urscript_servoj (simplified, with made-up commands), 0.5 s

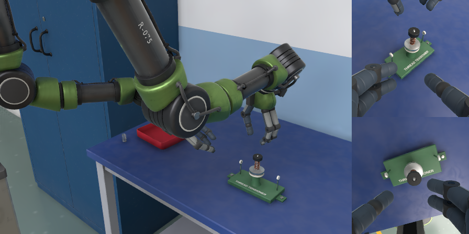R joints 0 19 78 40 -90 100, 594 -147 175, 0 0 -100, -12 -99 0, 42, tips 0 -30 145, 12 29 146, -12 29 146. L joints -19 -5 90 62 -68 32, 489 -60 152, 59 -52 -62, -66 -75 0, 34, tips 0 26 146, 12 -25 146, -12 -25 146. Torso joints 816. Base. Camera -198 -751 708, 57 69 -44, 76 -65 -3
right: servoj([-0.0076, 0.3339, 1.3573, 0.6906, -1.5793, 1.7467])
right: rq_move(170)
right: set_thumb([0.000, -0.030, 0.145])
right: set_index([0.012, 0.029, 0.146])
right: set_middle([-0.012, 0.029, 0.146])
left: servoj([-0.3360, -0.0935, 1.5654, 1.0812, -1.1939, 0.5555])
left: rq_move(186)
left: set_thumb([0.000, 0.026, 0.146])
left: set_index([0.012, -0.025, 0.146])
left: set_middle([-0.012, -0.025, 0.146])
set_torso([0.816])
set_base([0.000, 0.000, 0.0000])

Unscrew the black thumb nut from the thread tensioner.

right: servoj([-0.0135, 0.2861, 1.3948, 0.6482, -1.4156, 1.9415])
right: rq_move(169)
right: set_index([0.012, 0.029, 0.147])
right: set_middle([-0.012, 0.029, 0.147])
left: set_thumb([0.000, 0.026, 0.145])
set_base([0.000, 0.000, -0.0002])
